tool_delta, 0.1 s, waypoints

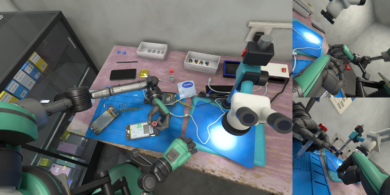R 61 645 171, 49 79 37, 56 -61 56, 0, tips 13 40 123, 21 48 125, 4 50 125, -12 51 122, -28 53 109. L -59 610 220, -46 14 -88, -89 -3 46, 0, tips 19 -38 106, 19 -54 107, 7 -45 63, -10 -43 56, -22 -41 51. Camera 694, -13 84 52, 99 15 0

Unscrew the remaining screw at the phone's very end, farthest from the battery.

R500500500500500500501t502504500i500502500m500500500r500500500l500501500 L500500500501500500500t502485492i503515489m500501501r500500500l501500501
